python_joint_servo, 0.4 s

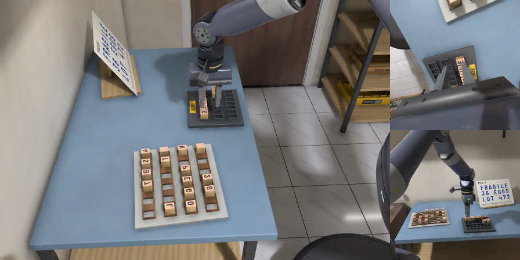R joints 15 61 62 0 57 54, 609 -147 72, -1 0 -100, 93 36 -1, 32. Torso joints 549. Camera 406 643 698, 22 -71 -67, -96 -29 -1
arm.servo_j([0.260, 1.068, 1.085, -0.006, 0.993, 0.945])
arm.gripper.move(0.032)
torso.move(0.549)

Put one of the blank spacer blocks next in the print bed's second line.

arm.servo_j([0.094, 1.024, 1.195, 0.005, 0.931, 1.065])
